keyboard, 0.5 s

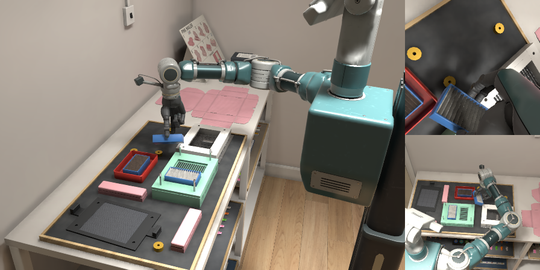R -105 638 1172, 2 82 -58, 7 57 82, 49, tips 15 14 124, 24 79 125, 6 78 125, -10 42 56, -22 42 51. Base. Camera 743, 1 48 88, 100 -2 0

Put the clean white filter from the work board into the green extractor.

> d15 r32 s24 i6 q34 j2 x14
